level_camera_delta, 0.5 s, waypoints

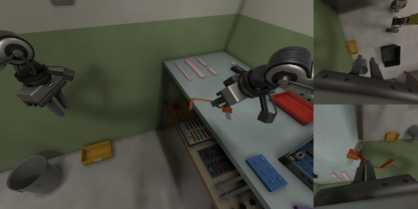R 206 318 313, -24 88 41, -87 0 -50, 7. L -319 331 292, 1 100 1, -12 1 -99, 24. Base. Camera 1308, 0 72 69, 100 0 0

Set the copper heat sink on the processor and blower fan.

R499500501500500500493 L500500500 B393504462
